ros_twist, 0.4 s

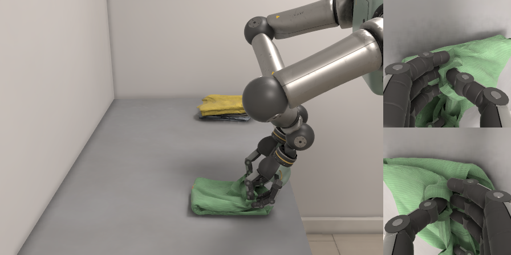R 415 -68 52, 52 6 -85, -85 0 -52, 3, tips 0 -9 144, 23 9 146, 0 11 147, -23 9 146. L 410 67 51, 53 -6 -85, 85 0 53, 4, tips 0 7 143, 23 -6 145, 0 -14 147, -23 -7 145. Base. Camera 385 1463 763, 13 -93 -33, -99 -13 -3

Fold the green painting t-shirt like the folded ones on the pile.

right_twist: {linear: {x: -0.017, y: 0.000, z: 0.008}, angular: {x: 0.00, y: 0.08, z: 0.00}}
right_gripper: {position: 0.018}
right_thumb: {thumb_x: 0.000, thumb_y: -0.014, thumb_z: -0.002}
right_index: {index_x: 0.000, index_y: 0.014, index_z: -0.001}
right_middle: {middle_x: 0.000, middle_y: 0.014, middle_z: 0.000}
right_ring: {ring_x: 0.000, ring_y: 0.013, ring_z: -0.001}
left_twist: {linear: {x: -0.012, y: 0.000, z: 0.008}, angular: {x: 0.00, y: 0.08, z: 0.02}}
left_gripper: {position: 0.020}
left_thumb: {thumb_x: 0.000, thumb_y: 0.040, thumb_z: 0.011}
left_index: {index_x: 0.000, index_y: -0.023, index_z: 0.004}
left_middle: {middle_x: 0.000, middle_y: -0.025, middle_z: 0.004}
left_ring: {ring_x: 0.000, ring_y: -0.025, ring_z: 0.004}
cmd_vel: {linear: {x: 0.000, y: 0.000}, angular: {z: 0.000}}
